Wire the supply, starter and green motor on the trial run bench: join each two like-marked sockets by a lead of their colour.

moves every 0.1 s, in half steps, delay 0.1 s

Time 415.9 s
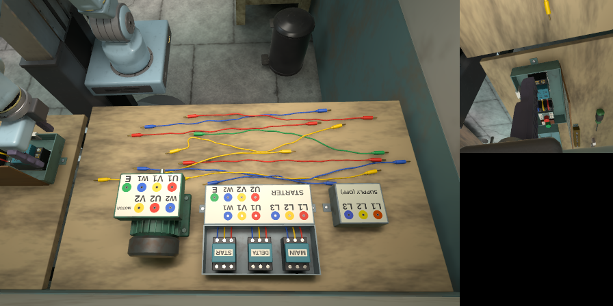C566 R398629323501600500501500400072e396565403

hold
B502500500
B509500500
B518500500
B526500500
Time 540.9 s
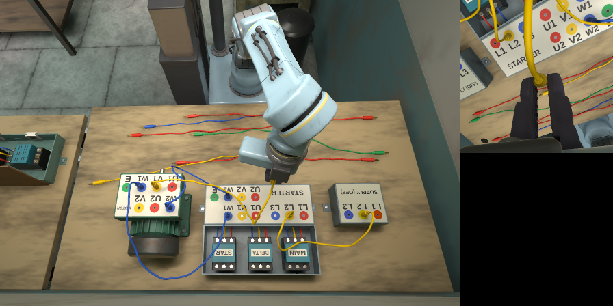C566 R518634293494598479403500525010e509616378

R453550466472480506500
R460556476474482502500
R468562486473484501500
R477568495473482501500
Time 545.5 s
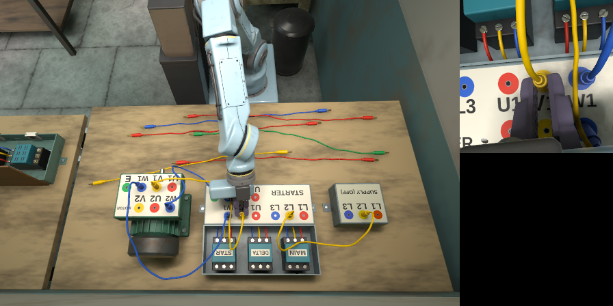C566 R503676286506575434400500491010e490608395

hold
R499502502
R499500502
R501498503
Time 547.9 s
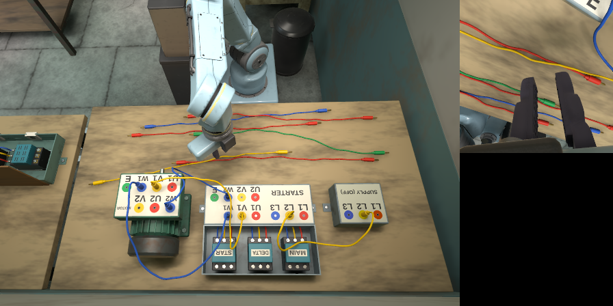C566 R490662325505600494425500434017e484604409

R478512541518474519500
R479514539518474519500
R479514539516476520500
R479514539515476522500e512494515
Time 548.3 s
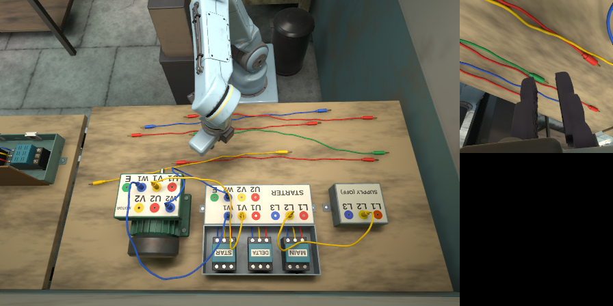C566 R485665334490599507439500420017e486603411

R479516536513476523500
R480518535513476523500
R481520536512474525500
R481524536511474524500
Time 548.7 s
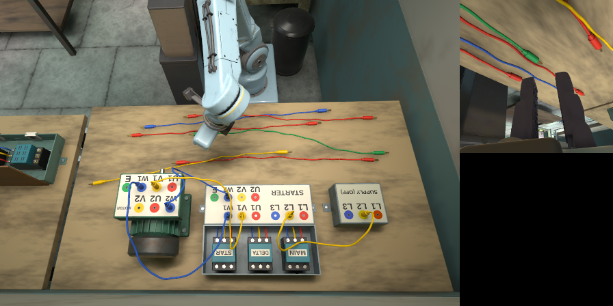C566 R481668342472595514455500411017e490601414

R482524534508474524500
R485524531508474524500
R486524524508476524500
R488524521505476525500
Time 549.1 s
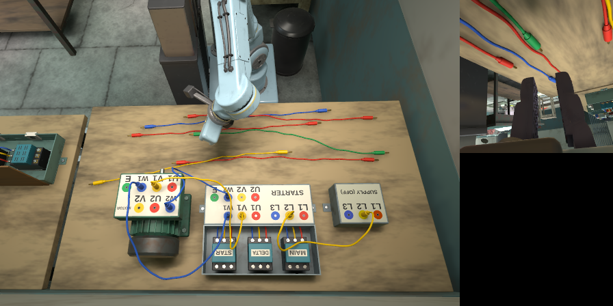C566 R477674349452587512474500403017e495599418

R490522519504476527500
R492520516504474527500
R494518513502476523500
R495518511500480519500
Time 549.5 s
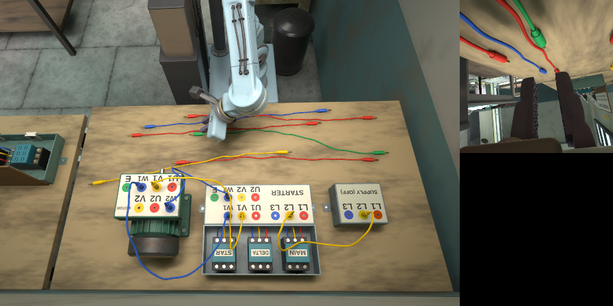C566 R474679353434575505493500400017e499598420

R495514508500486514500
R497510505501492510500
R499506504
hold
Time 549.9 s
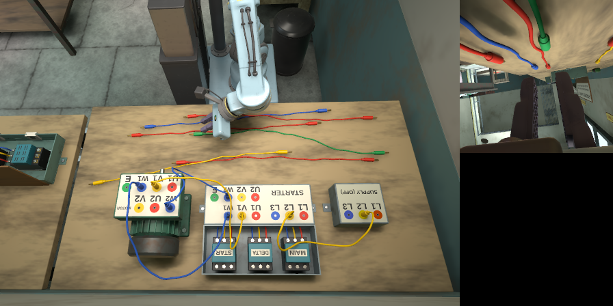C566 R473682355426567497504500400017e501598421

hold
hold
R492508497500500500503e484502492
R486518496500502500500
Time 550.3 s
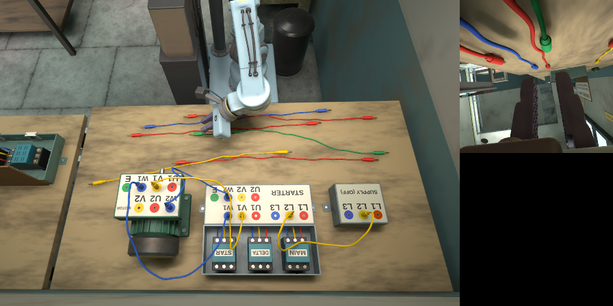C566 R473682356426567497504500400017e501598421

R479526491
R478530490500502500500
R483530493500502500500
R492524497
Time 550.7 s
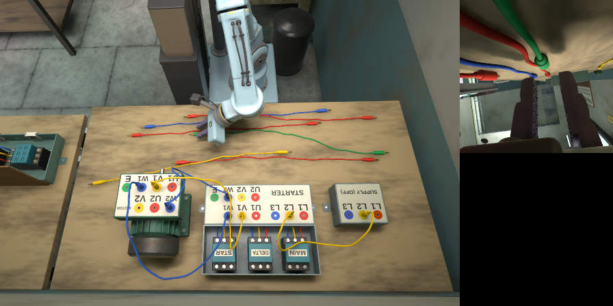C566 R468688354426567498503500400020e494600416

R498518499
R500512500
R500506500
hold
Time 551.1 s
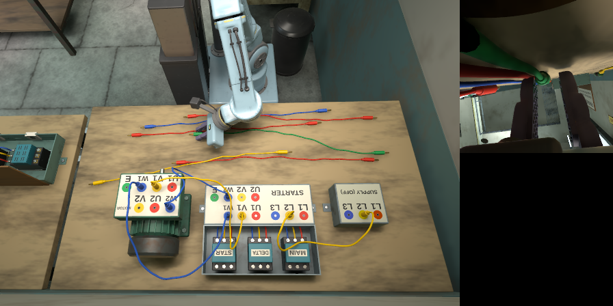C566 R468691354425566498502500400020e492601412

hold
R500504500500500500480
hold
hold
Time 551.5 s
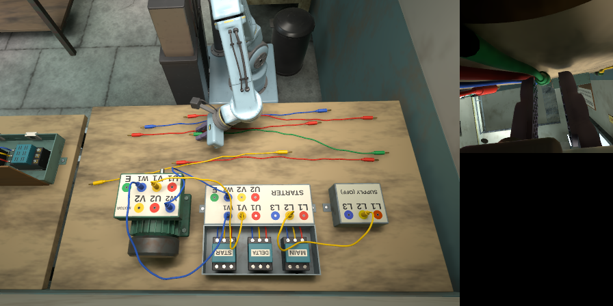C566 R468691354425566498502500400017e492601412

hold
hold
hold
hold
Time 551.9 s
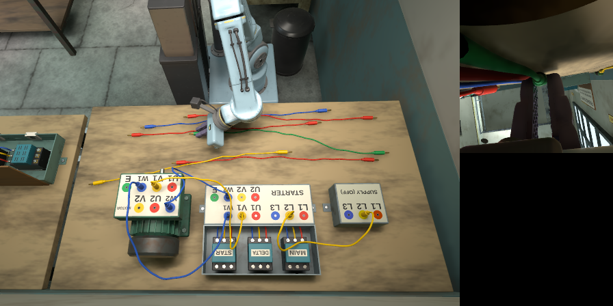C566 R468691354425566498502500400010e492601412

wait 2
Re507500500
Re517498499
Re522496500
R500506500499500497500e522496500
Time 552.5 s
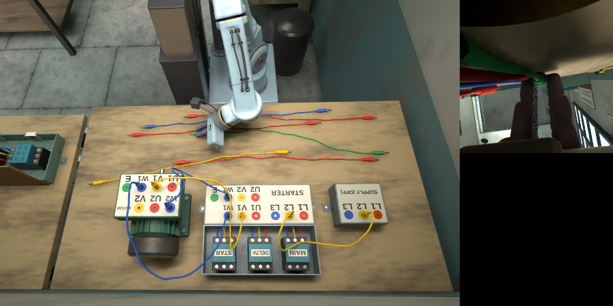C566 R468691354425566498502500400010e494601412

Re519496500
Re517498499
hold
R500504500e516498498
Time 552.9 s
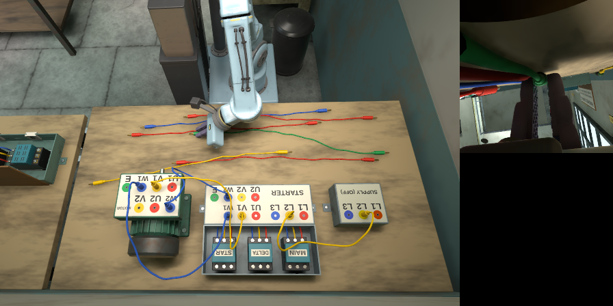C566 R468691354425566498502499400010e498600412

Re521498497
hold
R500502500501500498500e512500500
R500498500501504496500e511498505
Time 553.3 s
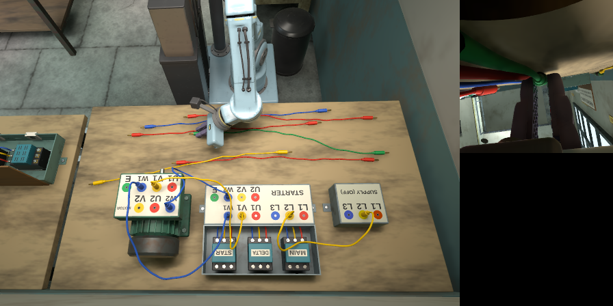C566 R468691354425566498502499400010e501600412

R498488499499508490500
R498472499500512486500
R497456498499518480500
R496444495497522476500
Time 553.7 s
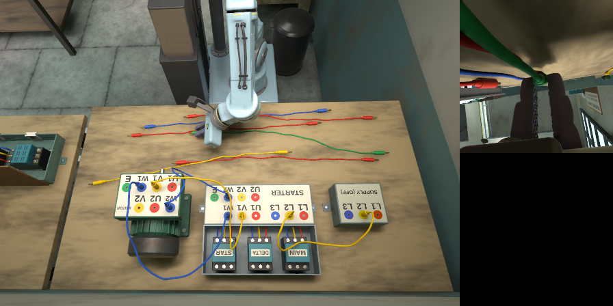C566 R468688354430571502497500400011e503599415

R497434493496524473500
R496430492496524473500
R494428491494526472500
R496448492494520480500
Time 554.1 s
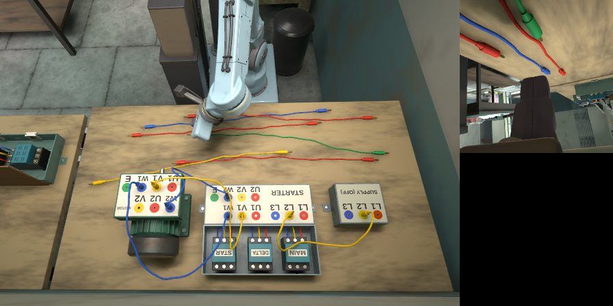C566 R467675352446583511479499402000e504598420

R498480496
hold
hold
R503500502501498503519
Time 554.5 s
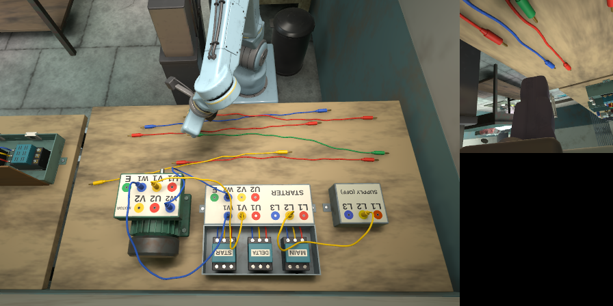C566 R466668351455588513471499404000e503598421

R507502504501496503500
R510510507502490508500
R513518509505484515500
R519524510506480520500
